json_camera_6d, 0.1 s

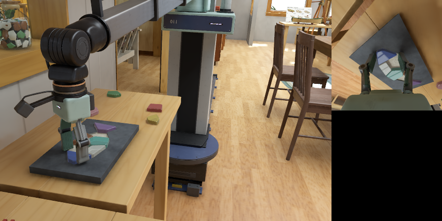R -202 89 642, -4 93 36, -69 -29 67, 59. Camera 357, 4 -93 -36
{"arm": {"position": [-0.202, 0.089, 0.642], "rotation": [-0.726, 0.220, -0.651, -0.686, -0.293, 0.666], "gripper": 0.059}}

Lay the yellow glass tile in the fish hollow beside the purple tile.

{"arm": {"position": [-0.196, 0.068, 0.642], "rotation": [-0.708, 0.228, -0.669, -0.705, -0.287, 0.649], "gripper": 0.059}}
